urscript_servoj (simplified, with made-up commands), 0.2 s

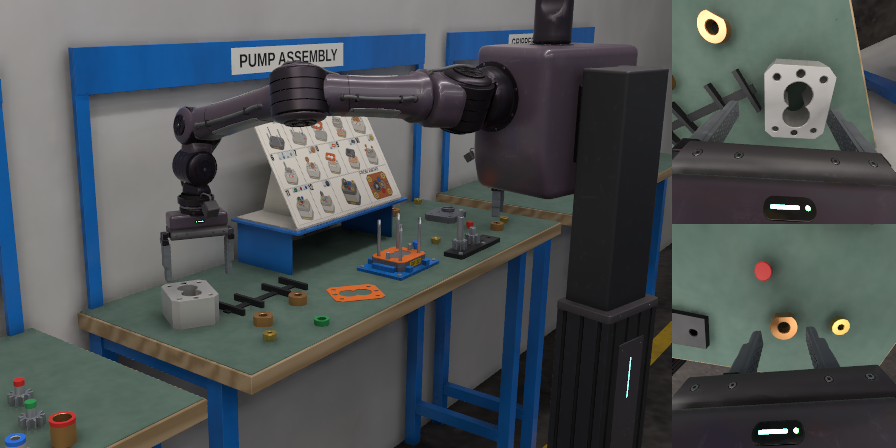R joints 99 58 -124 78 -65 10 -100, 509 -428 906, 0 -1 -100, 51 -86 1, 52. L joints 108 75 -126 75 -73 9 74, 441 554 945, 0 0 -100, 29 96 0, 108. Torso joints 789. Base. Camera -902 1316 1444, 75 -62 -26, -64 -77 1
right: servoj([1.7233, 1.0100, -2.1610, 1.3611, -1.1305, 0.1660, -1.7409])
right: rq_move(134)
left: servoj([1.8886, 1.3017, -2.2044, 1.3129, -1.2740, 0.1600, 1.2881])
left: rq_move(4)
set_torso([0.789])
set_base([0.000, 0.000, 0.0000])

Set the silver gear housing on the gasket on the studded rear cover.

right: servoj([1.7242, 1.0119, -2.1610, 1.3632, -1.1306, 0.1653, -1.7409])
left: servoj([1.8601, 1.2674, -2.2030, 1.2279, -1.2564, 0.1910, 1.2782])
set_base([0.000, 0.000, 0.0002])
